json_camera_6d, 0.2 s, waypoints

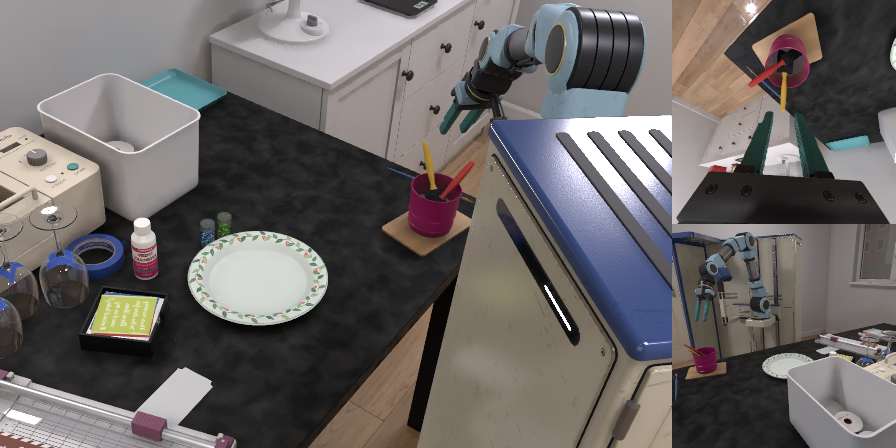R 229 -187 1520, -21 38 90, -96 9 -26, 31. Camera 1032, 8 -78 -62
{"arm": {"position": [0.229, -0.187, 1.520], "rotation": [0.185, 0.920, -0.346, -0.961, 0.095, -0.261], "gripper": 0.031}}

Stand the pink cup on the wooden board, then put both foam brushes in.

{"arm": {"position": [0.230, -0.187, 1.519], "rotation": [0.186, 0.916, -0.355, -0.960, 0.094, -0.262], "gripper": 0.031}}
